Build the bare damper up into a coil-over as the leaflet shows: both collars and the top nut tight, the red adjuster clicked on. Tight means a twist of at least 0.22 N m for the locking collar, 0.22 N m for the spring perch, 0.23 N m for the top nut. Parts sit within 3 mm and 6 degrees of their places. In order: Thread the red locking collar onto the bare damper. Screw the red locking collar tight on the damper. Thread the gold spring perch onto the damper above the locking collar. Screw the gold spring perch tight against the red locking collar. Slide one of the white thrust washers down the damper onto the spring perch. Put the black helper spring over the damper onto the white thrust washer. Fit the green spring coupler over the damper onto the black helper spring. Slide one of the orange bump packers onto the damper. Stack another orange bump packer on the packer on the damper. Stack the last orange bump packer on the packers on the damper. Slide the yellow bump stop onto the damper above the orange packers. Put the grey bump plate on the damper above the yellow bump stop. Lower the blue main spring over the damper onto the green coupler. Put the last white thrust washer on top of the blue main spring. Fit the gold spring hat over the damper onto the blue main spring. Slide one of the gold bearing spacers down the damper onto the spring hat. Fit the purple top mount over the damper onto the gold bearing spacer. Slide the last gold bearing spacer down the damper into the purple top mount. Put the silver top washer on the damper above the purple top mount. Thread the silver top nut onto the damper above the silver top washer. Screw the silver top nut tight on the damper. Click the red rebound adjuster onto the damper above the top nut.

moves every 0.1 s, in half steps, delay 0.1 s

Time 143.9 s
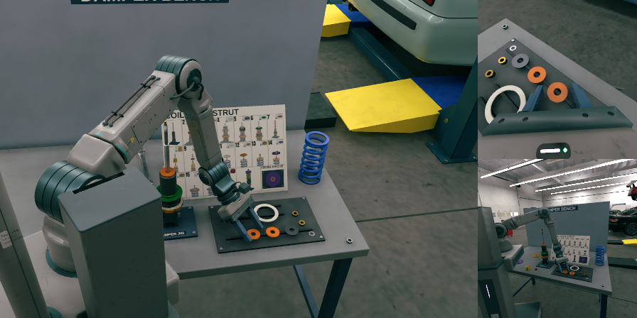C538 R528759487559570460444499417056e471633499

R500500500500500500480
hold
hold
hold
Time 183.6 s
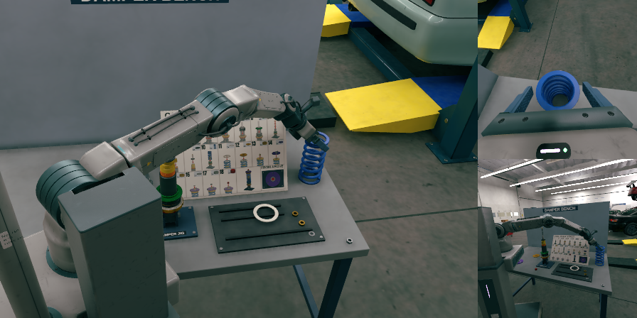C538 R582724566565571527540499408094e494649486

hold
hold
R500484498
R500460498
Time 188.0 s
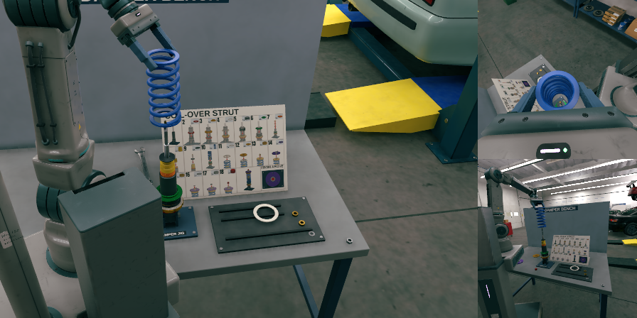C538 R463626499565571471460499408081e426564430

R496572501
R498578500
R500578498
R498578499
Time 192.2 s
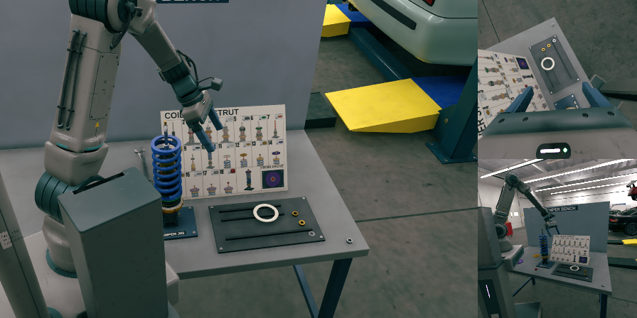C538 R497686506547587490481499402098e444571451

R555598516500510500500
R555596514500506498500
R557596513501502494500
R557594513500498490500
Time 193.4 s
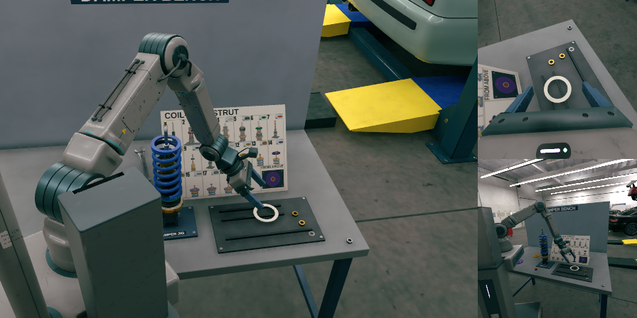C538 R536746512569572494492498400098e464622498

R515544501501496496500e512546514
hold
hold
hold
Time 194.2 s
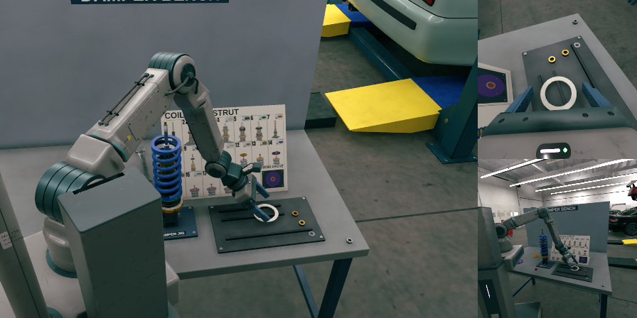C538 R539757512570571495494499400098e468633501

R500520500
R500508500
hold
R500500500
R500500500500500500478
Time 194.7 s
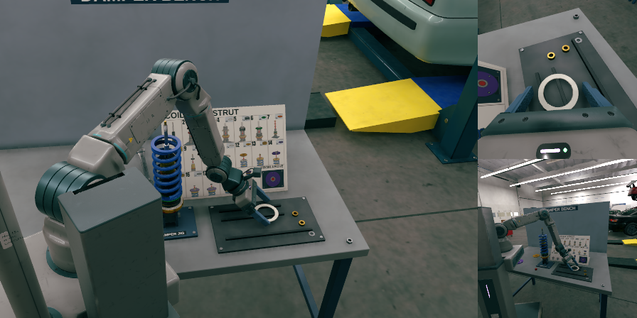C538 R539760512570571495494499400098e468635501

hold
hold
hold
R500494500
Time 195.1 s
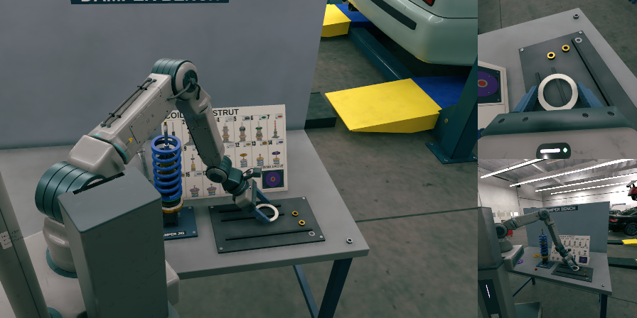C538 R539760512570571495494499400078e468636501

R498472500500500500497
R494444499500502500500
R482416500500504500500
R469402501500506500500
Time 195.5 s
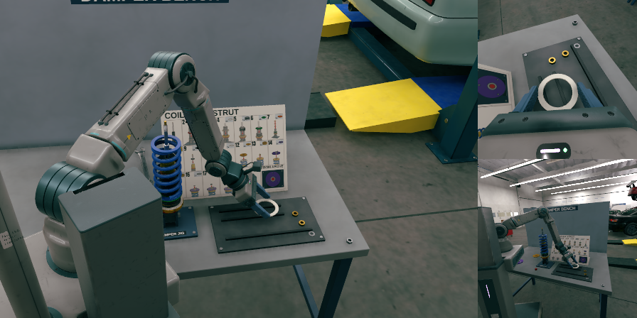C538 R538749512570571494493499400078e465626500

R459396502500508500500e462406472
R455398503500508500500e465408465
R453400503500510500500e465412459
R449400502498510500500
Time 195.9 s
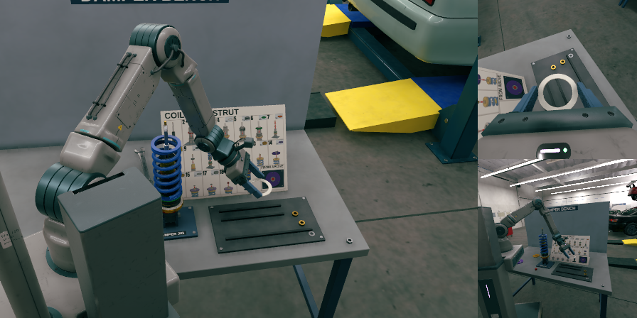C538 R530730513570571492488500401078e459611495

R449400500498508500500
R448400498500506500500
R446402497500506500500
R443404495498506500500
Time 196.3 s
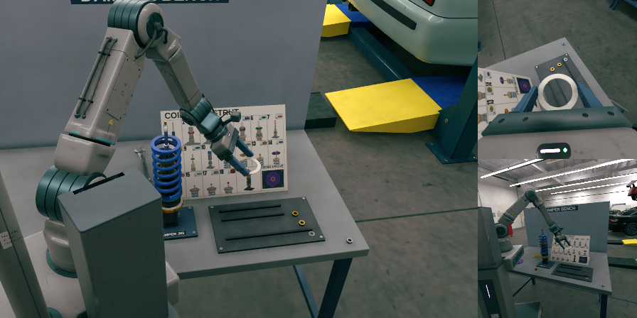C538 R518707513570571488483500402078e449591481

R441406494498506500500
R438408490
R435410487
R432412483
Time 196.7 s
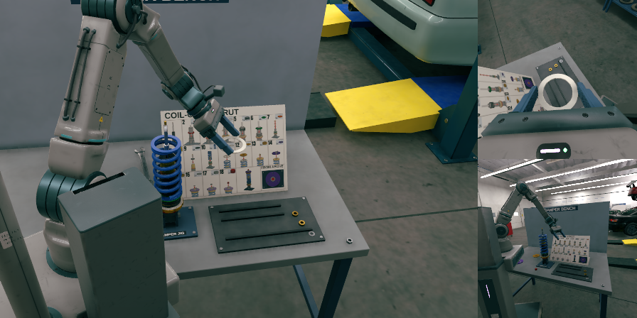C538 R505687511569571486480499402078e441578468

R427416480
R423422479
R418428476500502500500
R415432473
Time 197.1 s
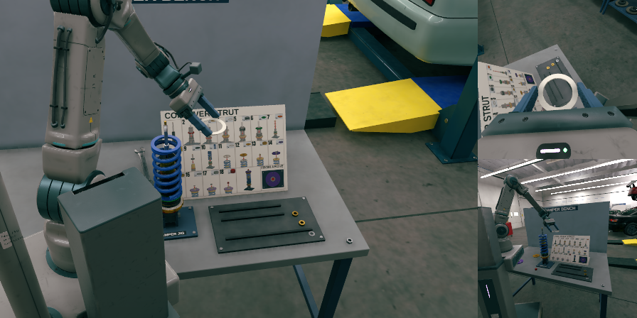C538 R489671507569571486480499402078e433570452

R409440473500504500500
R407452471
R409476471498506500500
R417506473
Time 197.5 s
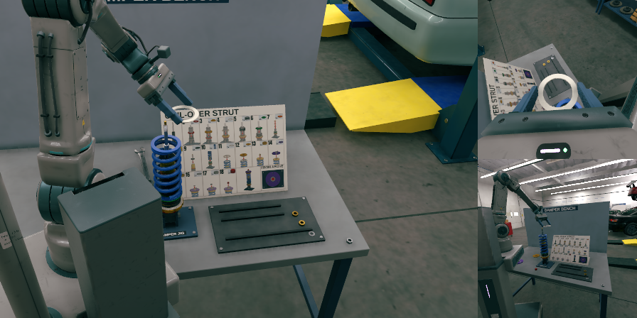C538 R470661501569571484478500402078e427566440

R449552484
R480588494
R498590500500502500500e507520570
R500570502
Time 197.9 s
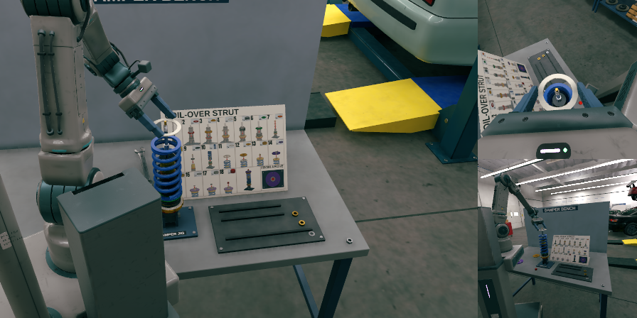C538 R464673499569570483477499403078e426567446

R500536500
R500512500
hold
hold
R500506500
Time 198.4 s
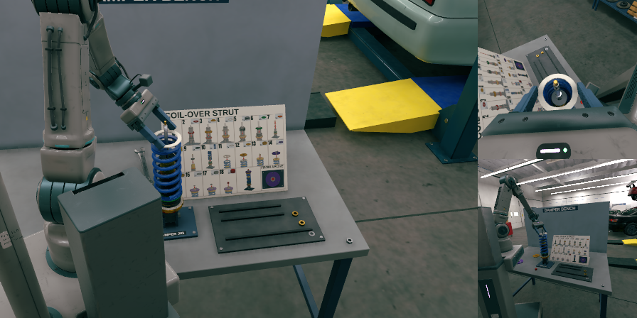C538 R464680499569571483476499403078e427570453

R500512500
R500516500
R500514500
hold
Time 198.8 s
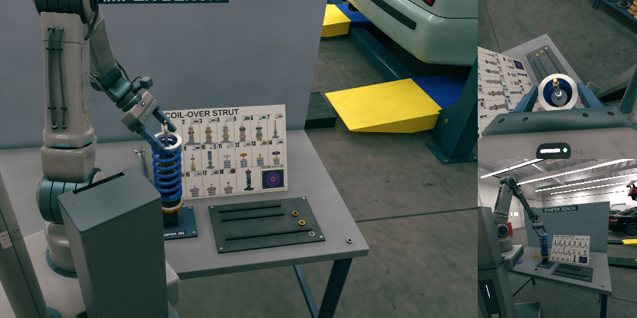C538 R464682499569571483476499403078e427571456

hold
R500502500
hold
R500502500500500500518
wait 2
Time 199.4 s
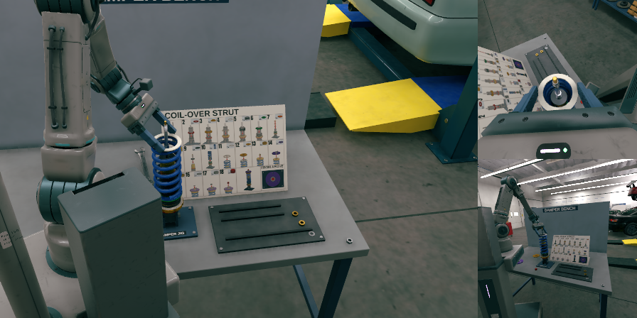C538 R464683499569570483476499403078e427571456

hold
R498496500
R482478504
R465462508
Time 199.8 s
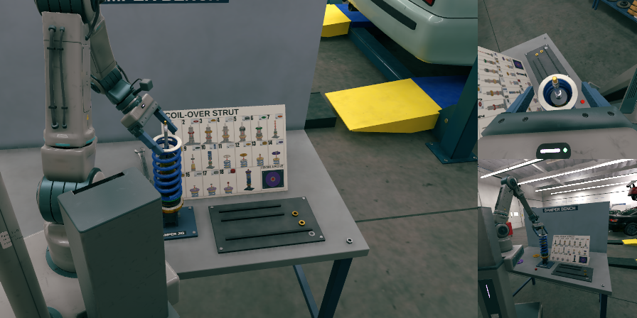C538 R463683499569571483476499403096e427571456

R444466516500498500500
R434484524500494500500
R437528530500490500500
R447570529500488502500
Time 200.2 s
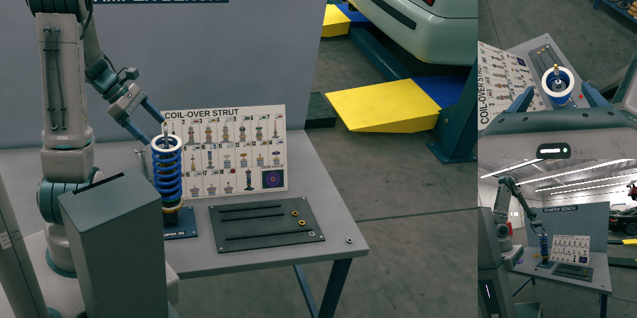C538 R451677503569571485479500402096e423571456

R454592530499486506500
R452594530500484508506
R449592529501484512500
R449592527502484516500
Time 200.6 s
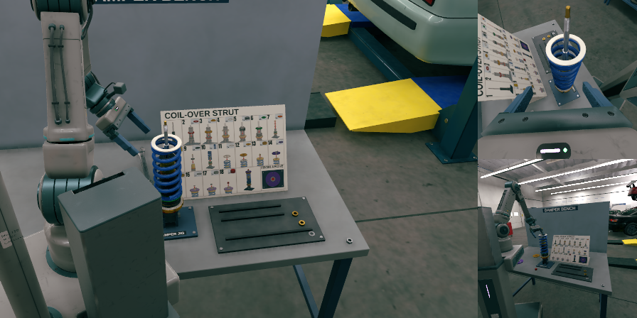C538 R441696509568573492489499401102e418579471

R449590527503484522500e494540553
R446590525502482526500
R444588526499482531500
R441588527498482533500
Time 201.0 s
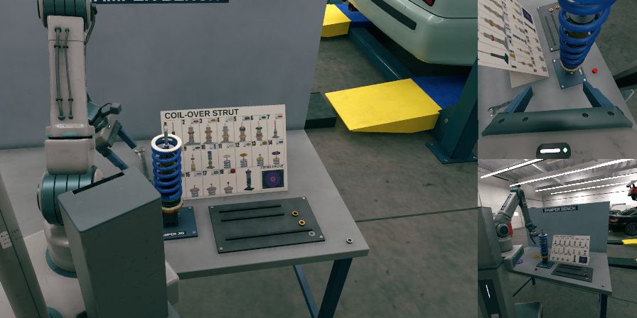C538 R432713514558582499500499400102e417586480

R439584527499482537500
R436582524497484540500
R431578523496484542500
R428574524494486543500
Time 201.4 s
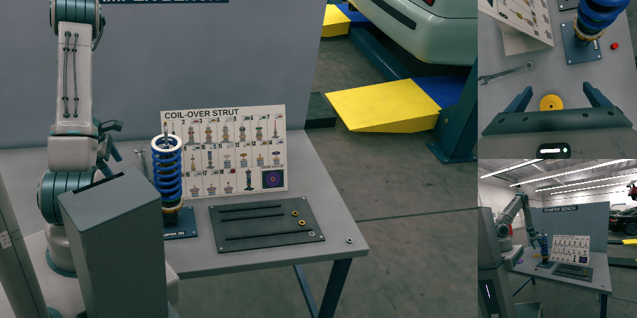C538 R417733520532595503514499401102e421597491

R426572524492486543500
R431570521493488539500e561572549
R454566513496494528500e538566540
R479556505497498515500e511550528
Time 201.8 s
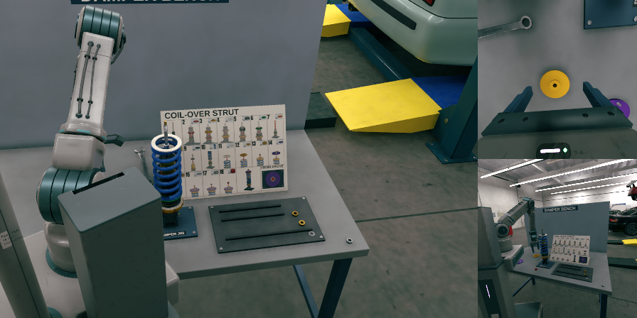C538 R404747524506600500522499403102e429608499

R494532501e497526515
Re499508504
hold
hold
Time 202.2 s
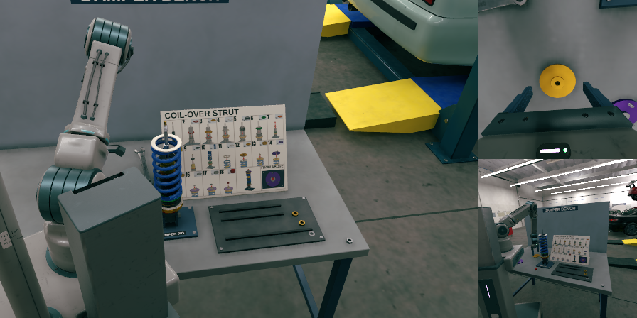C538 R401754525500600499523499403102e430614503

R500520500
R500540500
R500544500
R500534500
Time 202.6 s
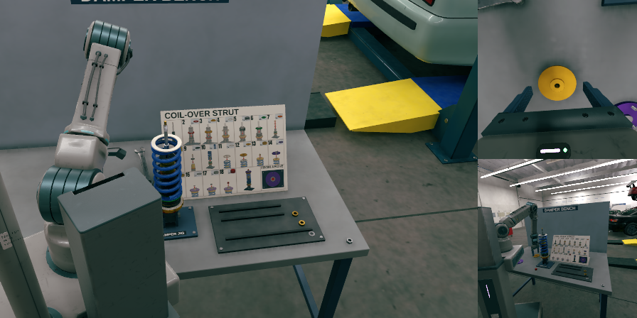C538 R401760525500600499523499403102e427619506

R500520500
R500508500500500500477
R500500500
hold
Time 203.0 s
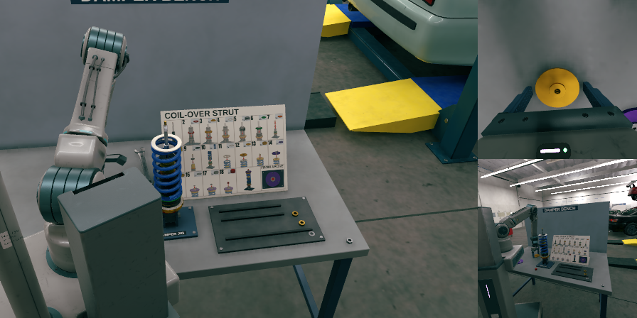C538 R401763525500600499523499403085e426621506

hold
R500494500
R500472500500500500496
R504444499502504500500
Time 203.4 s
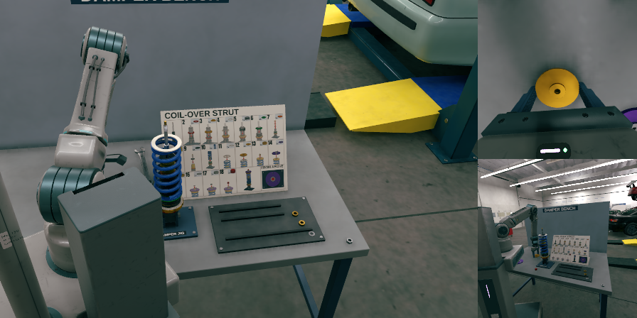C538 R401763524500600499523499403083e426621506

R513418495500520500500
R522402489500538500500
R532396486500550500500e544416444
R535398483500556500500
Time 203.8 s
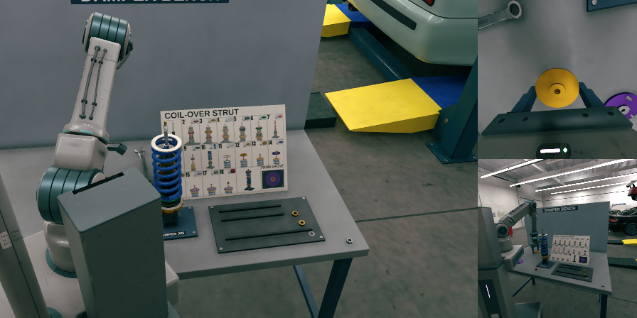C538 R403748524500600500509500400083e431608499

R537400483498558500500
R537400483498558500500
R535398483500556500500
R535398481500554500500
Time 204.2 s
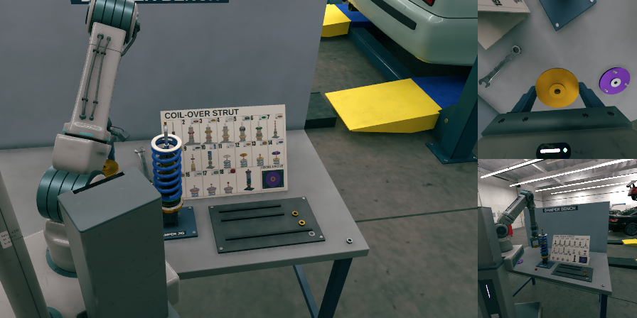C538 R411726520500600500469500405083e438591485

R534396479498548500500
R532396480498544500500
R532396478498538500500
R529396476500534500500
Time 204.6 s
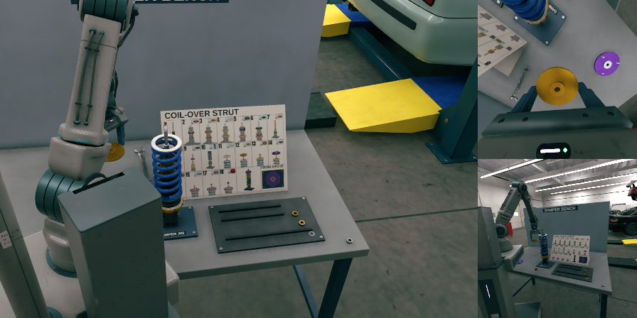C538 R418705516500600499437499422083e441577466

R529396475500528500500
R529398475500524500500
R535400475500518500500
R547406474498514500500
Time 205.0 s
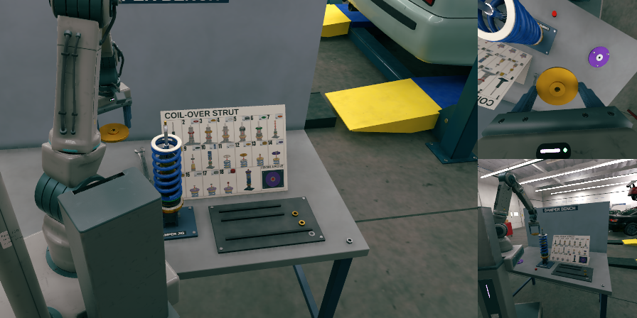C538 R424683511500600500422500437083e436567444

R563416472498510500500
R576426474500506500500
R589440477
R597454477
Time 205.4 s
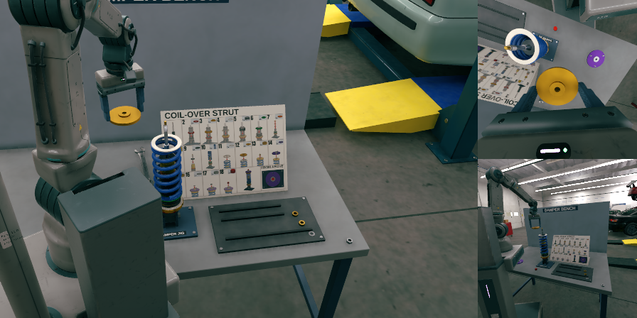C538 R438664505499600500417499444083e426564426

R604470479500496498500
R601484482500494498500
R571510487498494500500
R539530493500496500500
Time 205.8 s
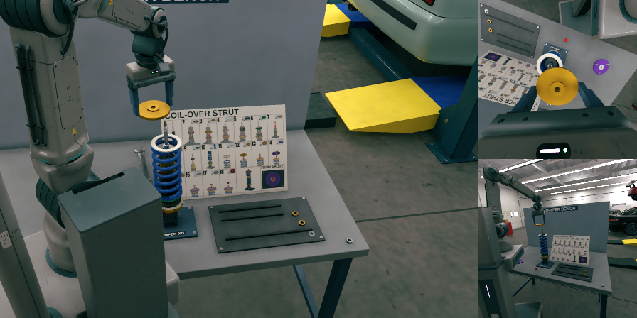C538 R459659500499600500419499442083e428564426

R516528498
hold
hold
hold
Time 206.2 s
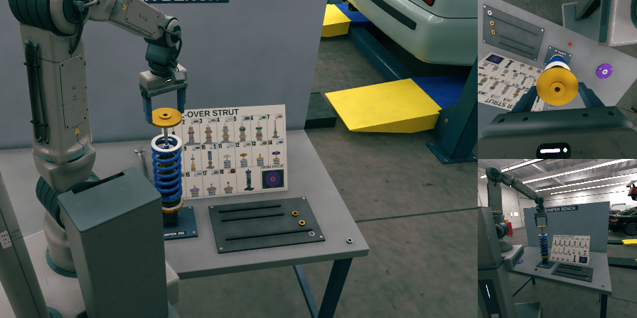C538 R462663500499600500419499441083e430564428

R498508500
R498520500
R500528500
R500532500
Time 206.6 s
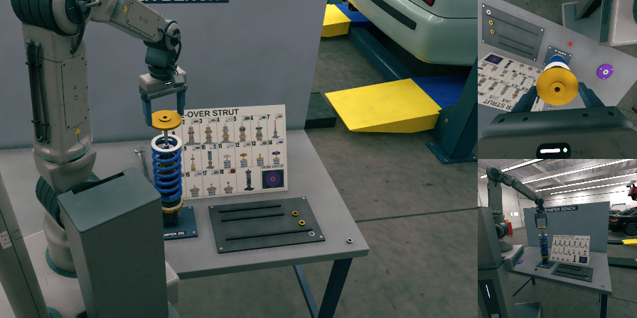C538 R462666500499600500419499441083e431564428

R500540500
R500548500
R500550500
R500546500e529508520
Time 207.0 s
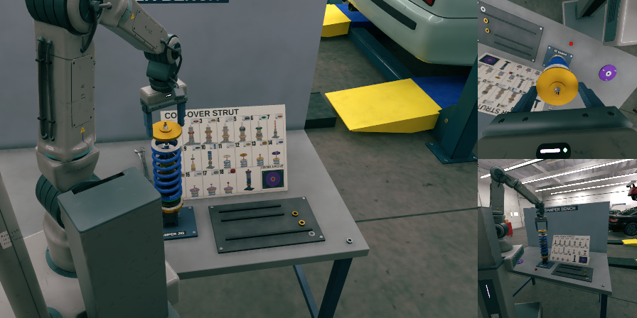C538 R462675500499600500420499441083e435565432

R500534500
R500522498
R498510500
hold
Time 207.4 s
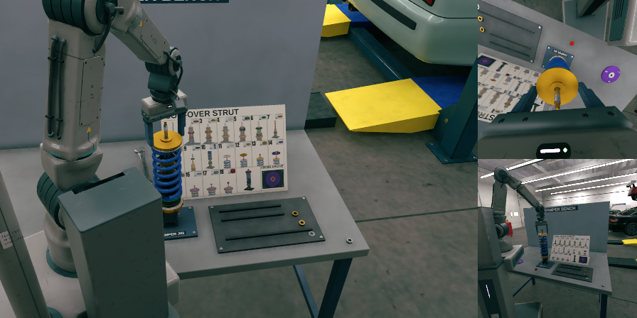C538 R462682499499600500420499441083e439566436

R500500500
hold
R500500500500500500517
hold
hold
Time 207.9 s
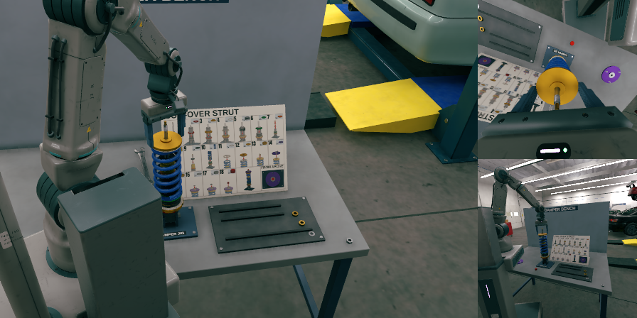C538 R462682500499600500420499441100e440566436

hold
R500496500
R500474500
R500446500
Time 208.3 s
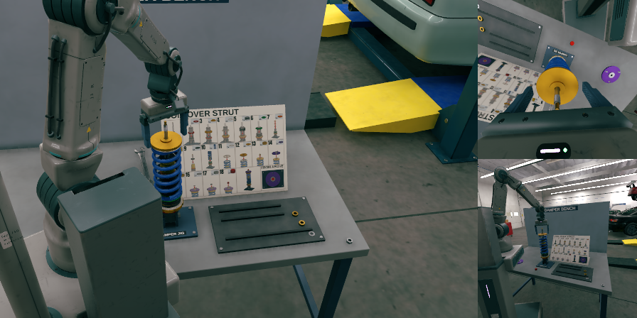C538 R462680500499600500419499441100e439566435

R501418498
R506410499
R533444500
R562494502498498500500
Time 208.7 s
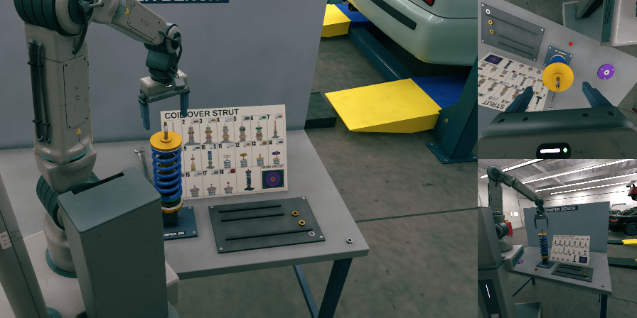C538 R464664500500600500420500441100e432564429

R582538501498498500500
R585560502500498500500
R582568501
R583570503500498498500
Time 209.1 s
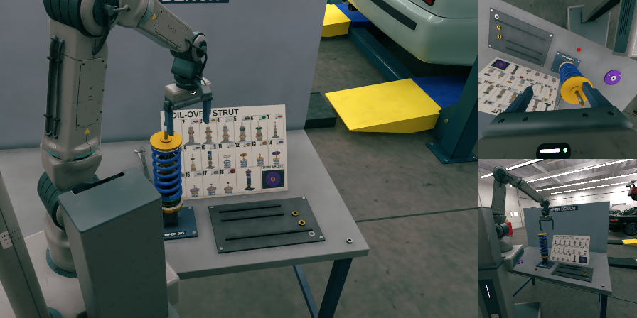C538 R479673500499600500420499440100e441566434

R583572505
R582570507500500500460e581534536
R580570509502500500460e582540534
R581570511502500500460
